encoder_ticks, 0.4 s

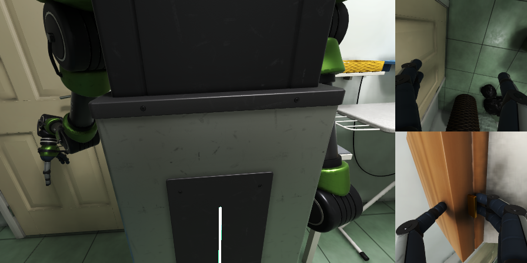R joints -16 -27 130 -58 -20 -124, 500 -163 846, 79 0 -61, -61 2 -79, 48, tips 0 -34 145, 12 32 147, -12 32 147. L joints 47 37 56 -28 -112 -48, 447 677 703, 11 10 -99, -99 -3 -12, 126, tips 0 75 145, 12 -74 147, -12 -74 147. Torso joints 494. Base. Camera -350 34 1200, 92 -5 -39, -7 -100 -4
1863,1744,3529,1392,1819,639,48,0,-34,145,12,32,147,-12,32,147,2578,2465,2681,1727,779,1499,126,0,75,145,12,-74,147,-12,-74,147,494,0,0,2048

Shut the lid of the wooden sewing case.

1864,1743,3520,1372,1825,661,48,0,-33,145,12,32,147,-12,32,147,2577,2465,2680,1726,779,1500,126,0,75,145,12,-74,147,-12,-74,147,494,0,0,2048
